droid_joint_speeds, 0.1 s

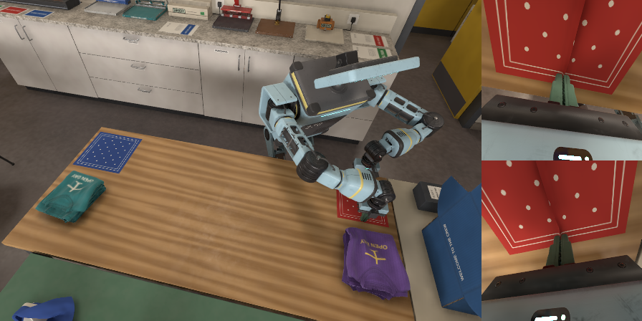R joints 115 9 -104 71 92 -76 -83, 564 -24 813, 0 0 -100, 56 83 0, 2. L joints 110 33 -101 125 75 -81 59, 370 105 813, 1 -1 -100, -57 -82 0, 2. Torso joints 390. Base. Camera 900 -809 1865, -61 28 -74, 38 92 4

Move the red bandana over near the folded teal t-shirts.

[0.00, 0.00, 0.00, 0.00, 0.00, 0.00, 0.00, 1.00, 0.00, 0.00, 0.00, 0.00, 0.00, 0.00, 0.00, 1.00, 0.000, 0.000, 0.000, 0.00]
